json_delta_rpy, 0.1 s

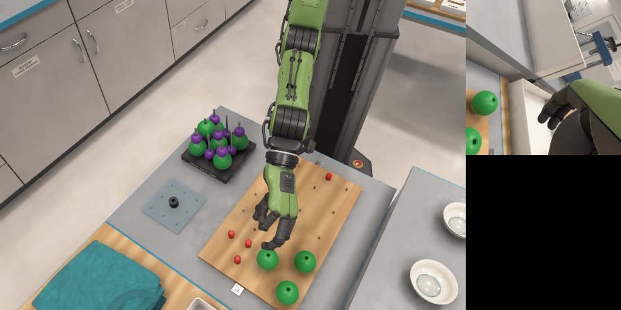R 704 -229 160, 35 -41 -85, 89 42 16, 59, tips 15 10 125, 24 83 126, 6 83 125, -10 40 66. Base. Camera 1052 -234 843, -61 -10 -79, -16 99 0

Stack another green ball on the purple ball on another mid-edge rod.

{"arm": {"position": {"x": 1.0, "y": 5.3, "z": -15.4}, "rotation": {"roll": -0.1, "pitch": -0.4, "yaw": 0.7}}}
